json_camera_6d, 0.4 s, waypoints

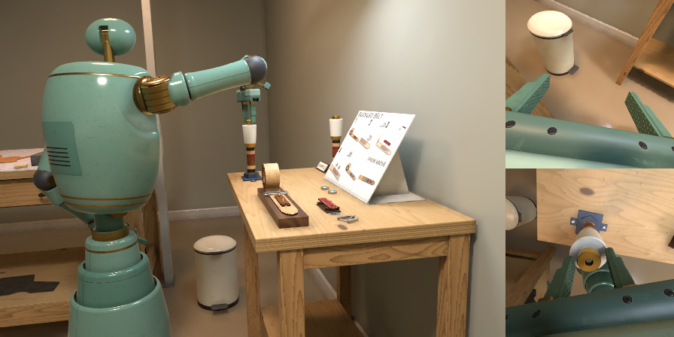R -14 -197 1681, 5 99 17, 53 11 -84, 44. L -509 307 1853, 68 41 61, 57 23 -79, 110. Base. Camera 1201, -4 -98 -17
{"right": {"position": [-0.014, -0.197, 1.681], "rotation": [0.845, -0.129, 0.519, 0.533, 0.114, -0.838], "gripper": 0.044}, "left": {"position": [-0.509, 0.307, 1.853], "rotation": [0.462, -0.883, 0.078, 0.574, 0.231, -0.785], "gripper": 0.110}, "base": [0.000, 0.000, 0.000]}

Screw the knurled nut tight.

{"right": {"position": [-0.014, -0.197, 1.681], "rotation": [0.133, -0.173, 0.976, 0.990, -0.027, -0.140], "gripper": 0.044}, "left": {"position": [-0.509, 0.307, 1.853], "rotation": [0.462, -0.883, 0.078, 0.574, 0.231, -0.785], "gripper": 0.110}, "base": [0.000, 0.000, 0.000]}
